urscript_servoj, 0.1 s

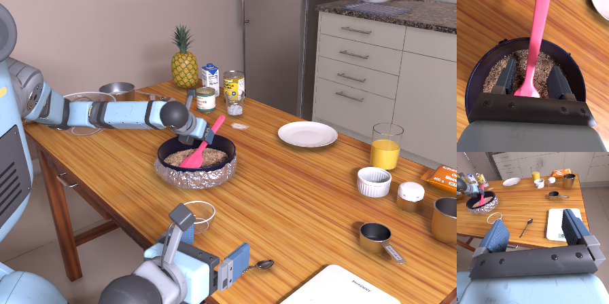R joints 18 10 -18 126 -124 60 -23, 524 -62 1008, 49 86 -12, 87 -50 2, 94. L joints -25 56 19 125 11 -95 -98, 396 638 855, 27 69 -67, 93 -37 0, 56. Torso joints 219. Camera 607 -621 1461, -9 88 -46, 100 9 -2
servoj([0.3068, 0.1815, -0.3193, 2.1953, -2.1712, 1.0415, -0.3969]) # right
rq_move(0) # right
servoj([-0.4397, 0.9821, 0.3229, 2.1844, 0.1982, -1.6514, -1.7087]) # left
rq_move(104) # left
set_torso([0.219])

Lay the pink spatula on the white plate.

servoj([-0.4453, 0.9705, 0.2918, 2.1450, 0.1712, -1.5992, -1.6949]) # left
rq_move(133) # left
